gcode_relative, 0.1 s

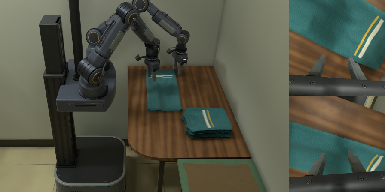R 392 31 119, 3 0 -100, -38 93 -1, 52. L 557 120 119, -7 1 -100, -38 92 4, 52. Base. Camera 253 -1679 1163, 5 82 -57, 100 -4 3

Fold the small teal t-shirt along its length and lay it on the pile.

T1 G91 G1 X-2.5 Y8.3 Z-0.3 A0.1 B-0.1 C-2.7 S52.0
T2 G91 G1 X-0.5 Y-6.6 Z-0.6 A-0.2 B-0.2 C-2.9 S52.1
